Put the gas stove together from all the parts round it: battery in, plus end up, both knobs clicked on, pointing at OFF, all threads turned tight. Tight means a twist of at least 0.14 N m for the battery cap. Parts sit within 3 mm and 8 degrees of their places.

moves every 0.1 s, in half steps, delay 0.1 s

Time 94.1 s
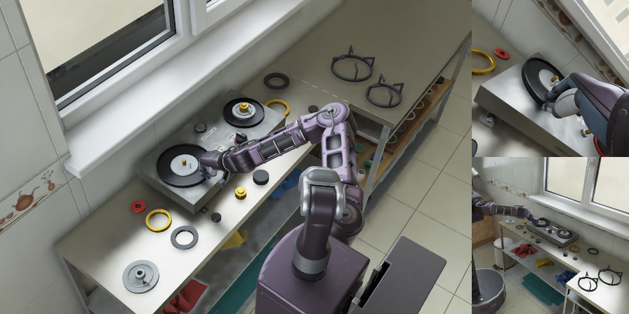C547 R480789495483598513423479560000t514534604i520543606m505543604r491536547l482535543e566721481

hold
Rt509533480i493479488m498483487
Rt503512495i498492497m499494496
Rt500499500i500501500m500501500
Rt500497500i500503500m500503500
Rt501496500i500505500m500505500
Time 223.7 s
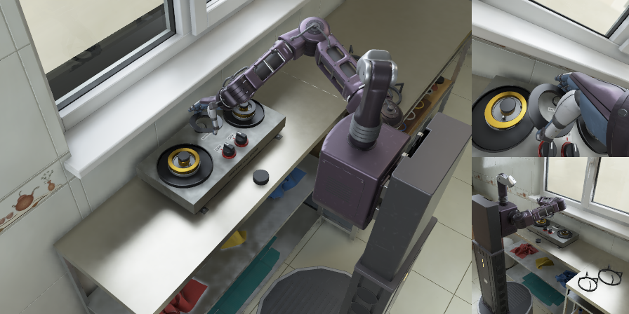C547 R475760516476595480440502580080t504493601i520608594m502598603r488598600l473594582e553703547

R433536429500490503500
R443558443499490501500
R455574457500490500500
R474574477
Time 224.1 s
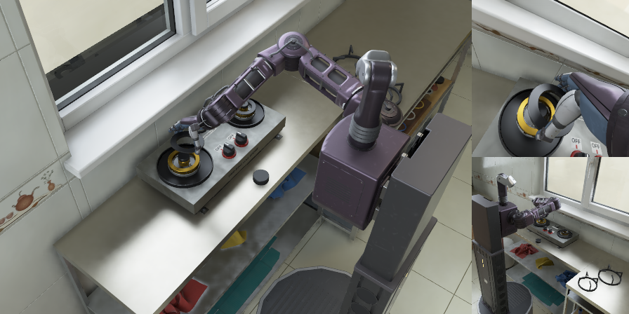C547 R464768506477595478435502576080t504493601i520608594m502598603r488598600l473594582e542708540

R491558490501496501500
R500534497
hold
hold
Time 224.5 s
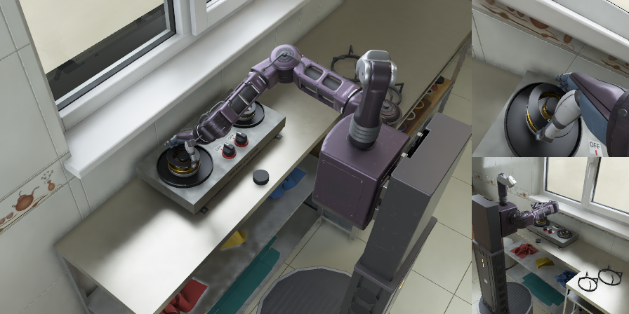C547 R462779504477595478433501574080t504493601i520608594m502598603r488598600l473594582e538717537

hold
R500498500504500496500
R499498501513500491500
R499500499516500491500
R500504497510500493500
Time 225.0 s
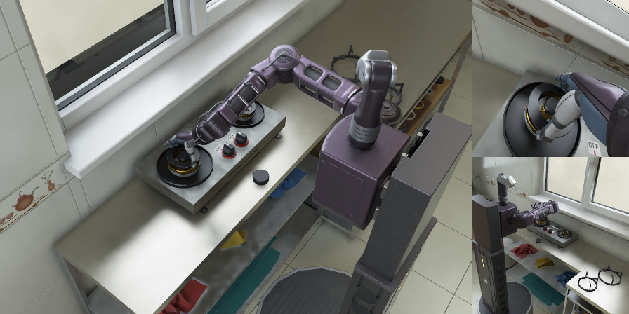C547 R461779504481597482433500574080t504493601i520608594m502598603r488598600l473594582e536716535

R500508497
R501508499
R501508499
R501510499
